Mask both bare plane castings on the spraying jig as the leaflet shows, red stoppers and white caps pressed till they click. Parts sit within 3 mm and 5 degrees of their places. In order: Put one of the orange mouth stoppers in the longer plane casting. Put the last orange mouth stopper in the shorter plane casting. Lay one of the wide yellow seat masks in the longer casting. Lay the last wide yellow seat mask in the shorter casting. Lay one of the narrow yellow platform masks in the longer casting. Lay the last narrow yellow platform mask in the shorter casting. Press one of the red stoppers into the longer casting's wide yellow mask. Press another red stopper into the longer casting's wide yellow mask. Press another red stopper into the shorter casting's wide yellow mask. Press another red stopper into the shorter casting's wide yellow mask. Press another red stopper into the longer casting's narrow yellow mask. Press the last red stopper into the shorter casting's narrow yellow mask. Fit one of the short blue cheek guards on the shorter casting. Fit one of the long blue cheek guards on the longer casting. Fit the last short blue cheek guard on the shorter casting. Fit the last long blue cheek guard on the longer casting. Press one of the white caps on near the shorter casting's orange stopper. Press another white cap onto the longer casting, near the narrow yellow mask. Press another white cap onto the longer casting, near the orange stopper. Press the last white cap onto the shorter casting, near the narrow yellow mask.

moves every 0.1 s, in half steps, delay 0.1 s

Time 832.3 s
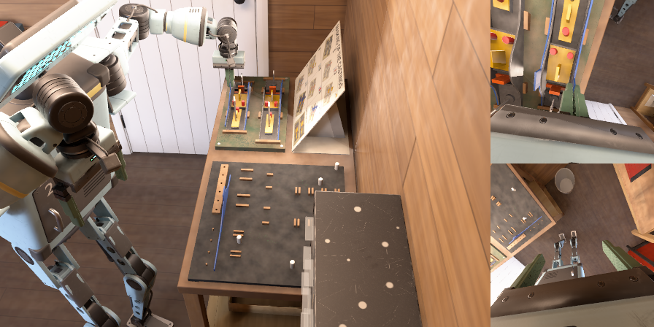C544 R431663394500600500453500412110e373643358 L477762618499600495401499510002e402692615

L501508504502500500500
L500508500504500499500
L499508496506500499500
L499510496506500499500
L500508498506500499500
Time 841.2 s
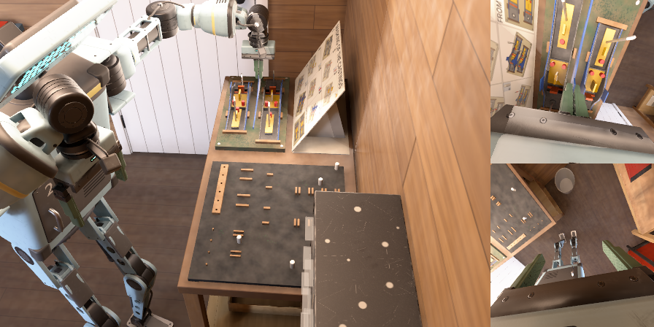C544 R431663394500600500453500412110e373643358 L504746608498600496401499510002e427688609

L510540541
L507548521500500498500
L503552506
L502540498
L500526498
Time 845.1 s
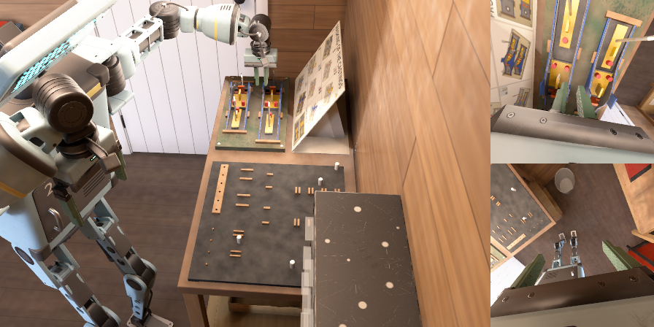C544 R431663394500600500453500412110e373643358 L505752603500600500400500510025e429688608

L483494389500496502500
L487496389500494502500
L487498389500494500500
L485500387498494500500
L485502387498494500500
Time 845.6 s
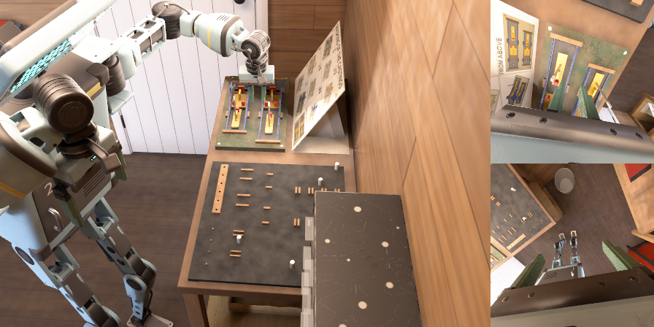C544 R431663394500600500453500412110e372643358 L501750573500600501400500505026e432688607

L487504389498494500500
L487506387500494500500
L487506389500494500500
L487506389498494500500
L485508389498494500500e562498452
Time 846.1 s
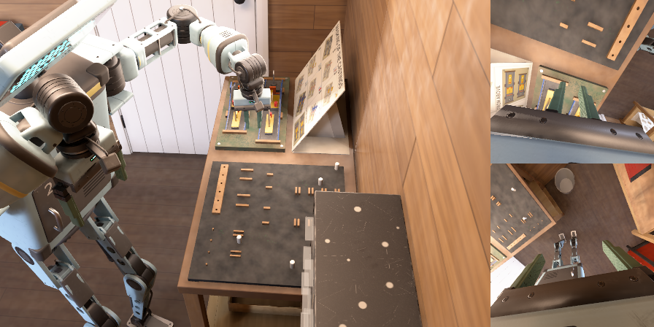C544 R431663394500600500453500412110e372643358 L497751542500600501400500499026e444688600

L485510387500494500500
L488508391500494500500
L488510391
L487510389498496500500
L485512389498494500500
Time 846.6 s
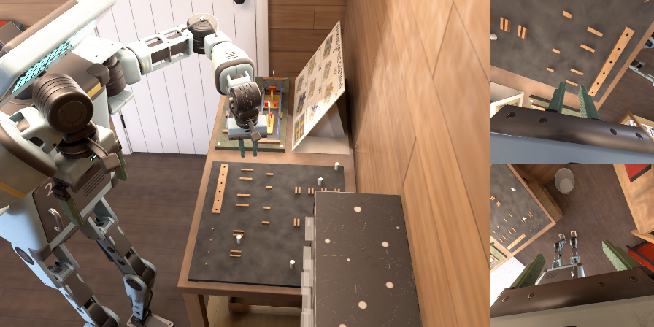C544 R431663394500600500453500412110e373643358 L493754512500600501400500494026e462688584

L485512389500494500500e553502411
L488514391500494500500e549502406
L487514389500494500500e540506405
L485520389498494500500e535512400
L488520391498496498500
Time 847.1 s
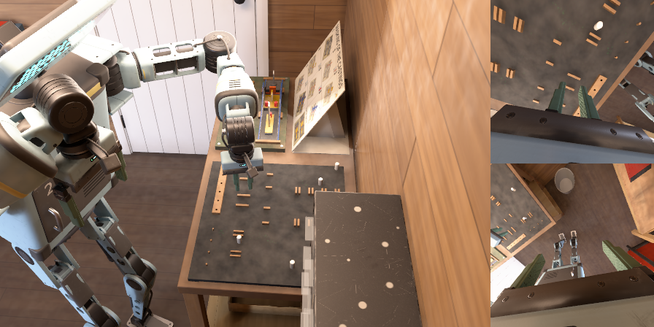C544 R431663394500600500453500412110e373643358 L489758482499600501401499488026e475690559

L487528399
L488528405500498498500
L490532423500498500500
L494532444
L495528468
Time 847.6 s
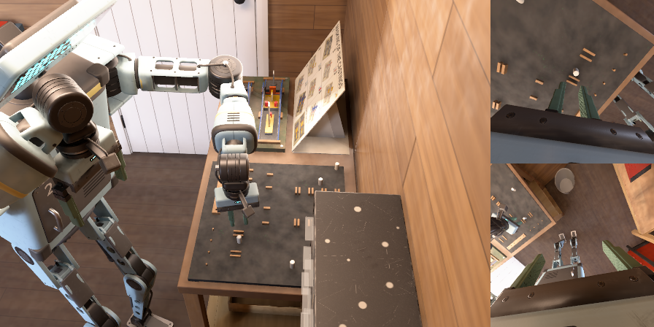C544 R431663394500600500453500412110e373643358 L486765457499600501401500486026e480695534

L498520486
L499510496
L500504500
hold
hold
hold
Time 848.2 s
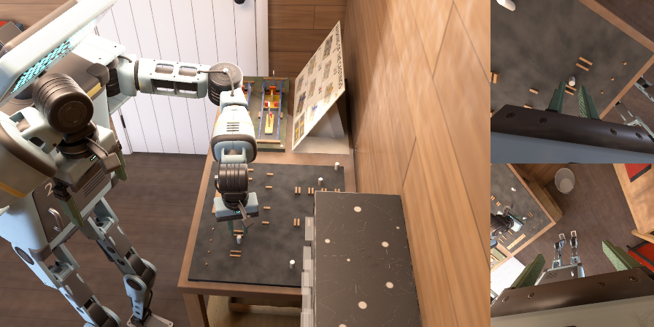C544 R431663394500600500453500412110e373643358 L486769454500600501401500486026e480697529

L502510500
L502524500
L500536500
L500540500
L500534500
L500522500
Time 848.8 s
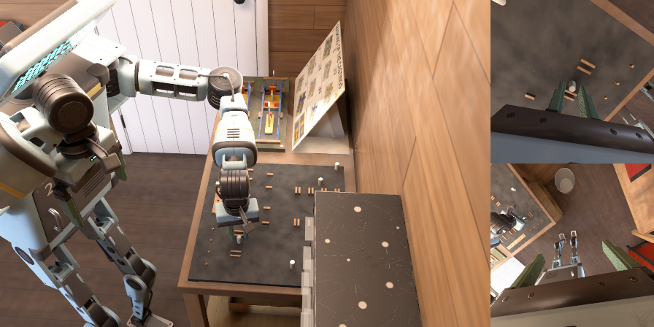C544 R431663394500600500453500412110e373643358 L486776455499600501401500486026e479701528

hold
L500504500
L500500500
L500500500500500500474
hold
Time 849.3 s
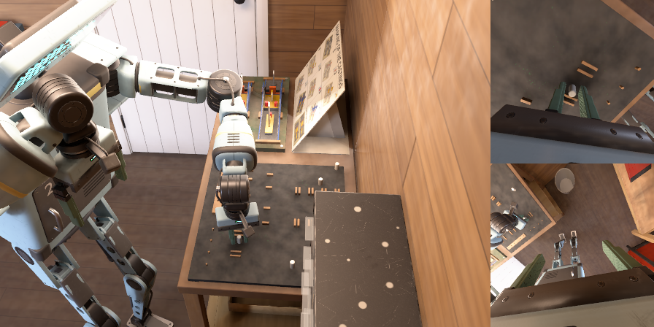C544 R431663394500600500453500412110e373643358 L486779454500600501401500486026e479702528

hold
hold
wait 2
L500486500
L501472504
L501456520
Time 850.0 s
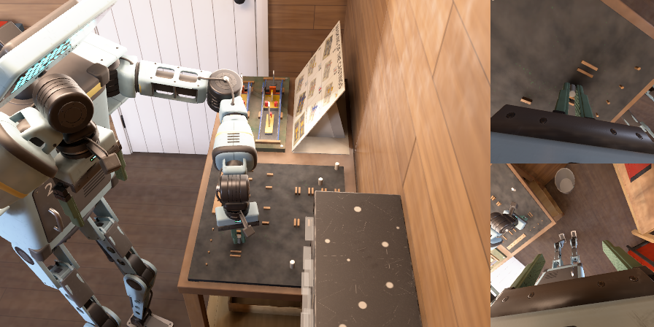C544 R431663394500600500453500412110e373643358 L486778454500600501401500486012e479702528

L498450541500498500500
L500448567500496500500e500464571
L499452589500494502500e493464590
L499458601500492502500
L500464607500488500500
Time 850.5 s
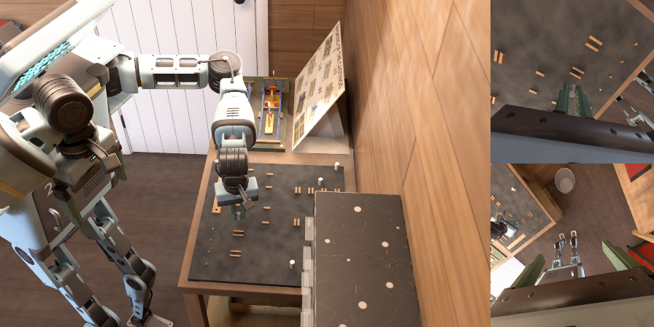C544 R431663394500600500453500412110e372643358 L486765468500600500401500483012e479694543

L500468609502486500500
L500470607502484502500
L500472609500484502500
L500476609500484500500
L500476609502484500500
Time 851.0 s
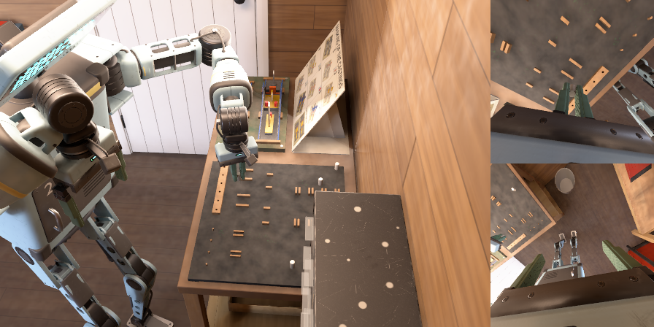C544 R431663394500600500453500412110e372643358 L486756497500600500404500471012e470690572

L500478607502484502500
L500478609500484502500
L501480611500484500500
L501480611500484500500
L501480611502484500500
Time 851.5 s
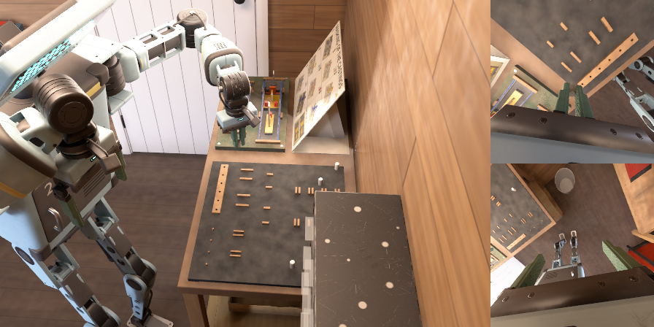C544 R431663394500600500453500412110e372643358 L486750527500600500410500456012e451688595

L500482609502484500500
L500484609500482500500e424504544
L500484609500482500500e426508535
L501484611500484500500e429508529
L500484609502484500500e435504524
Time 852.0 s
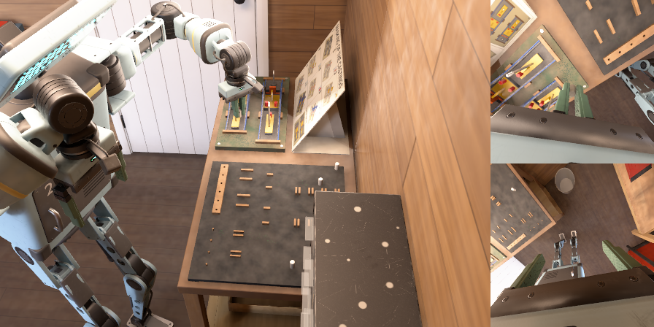C544 R431663394500600500453500412110e373643358 L486745557500600500418500443012e429688608

L499490611502484502500e442504519
L501488611500484500500e451504513
L501492613500484500500e457502510
L501496613502484500500e467502507
L501496611502484500500e474502504
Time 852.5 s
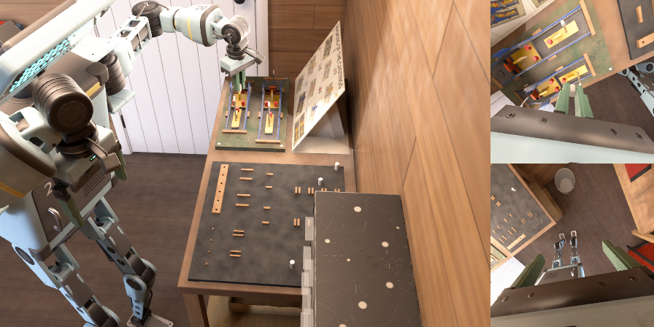C544 R431663394500600500453500412110e372643358 L487742587499600500428499431012e414689613

L501500611502484500500e482502503
L500506609502484500500e490502501
L502512607500486500500e498500500
L499524603500490500500e506500499
L501534589502494500500e510502499
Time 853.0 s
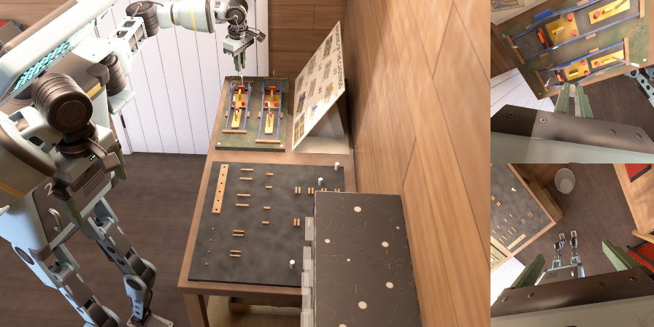C544 R431663394500600500453500412110e372643358 L487742617499600500438499421012e410690614

L501542575502496500500
L502550552
L500554530
L502542514
L501526504
